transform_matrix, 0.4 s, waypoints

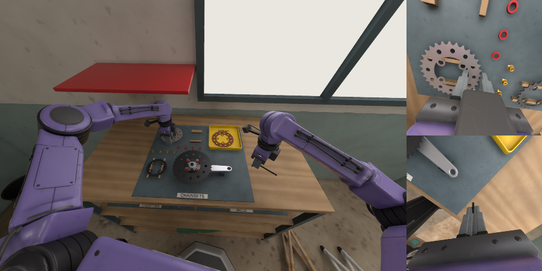R 470 -129 124, 0 0 -100, 89 -45 0, 4. L 595 317 27, 0 1 -100, -99 -17 0, 29. Base. Head 13 46. Camera 129 18 598, 68 15 -72, 22 -98 0
right matrix: 0.453 0.892 0.002 0.470 0.892 -0.453 -0.002 -0.129 -0.001 0.003 -1.000 0.124; gripper: 0.004
left matrix: 0.171 -0.985 0.002 0.595 -0.985 -0.171 0.006 0.317 -0.005 -0.003 -1.000 0.027; gripper: 0.029
base: 0.000 0.000 0.000
head: 0.220 0.800

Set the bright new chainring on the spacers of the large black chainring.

right matrix: 0.453 0.892 0.002 0.470 0.892 -0.453 -0.002 -0.129 -0.001 0.002 -1.000 0.124; gripper: 0.000
left matrix: 0.170 -0.985 0.003 0.584 -0.985 -0.170 0.006 0.308 -0.005 -0.004 -1.000 0.048; gripper: 0.000
head: 0.218 0.801
